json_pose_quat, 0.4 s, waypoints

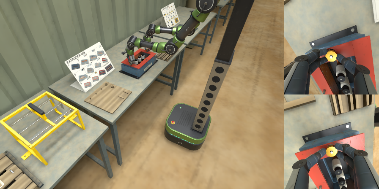R 623 -80 978, -9 3 -100, -96 25 10, 22, tips 0 -21 145, 12 16 146, -12 18 146. L 644 224 978, -8 5 -100, 87 -48 -10, 20, tips 0 20 145, 12 -19 146, -12 -16 146. Base. Camera -101 1384 1846, 34 -64 -68, -88 -48 1
{"right": {"position": [0.623, -0.080, 0.978], "rotation": [0.028, 0.613, -0.789, -0.039], "gripper": 0.022, "thumb": [0.000, -0.021, 0.145], "index": [0.012, 0.016, 0.146], "middle": [-0.012, 0.018, 0.146]}, "left": {"position": [0.644, 0.224, 0.978], "rotation": [0.043, -0.861, -0.506, 0.022], "gripper": 0.020, "thumb": [0.000, 0.020, 0.145], "index": [0.012, -0.019, 0.146], "middle": [-0.012, -0.016, 0.146]}, "base": [0.000, 0.000, 0.000]}

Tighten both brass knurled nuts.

{"right": {"position": [0.623, -0.080, 0.979], "rotation": [0.007, 0.159, -0.986, -0.046], "gripper": 0.005, "thumb": [0.000, -0.009, 0.141], "index": [0.012, 0.008, 0.143], "middle": [-0.012, 0.007, 0.142]}, "left": {"position": [0.643, 0.223, 0.978], "rotation": [0.045, -0.998, -0.033, 0.002], "gripper": 0.005, "thumb": [0.000, 0.007, 0.141], "index": [0.012, -0.010, 0.144], "middle": [-0.012, -0.009, 0.143]}}
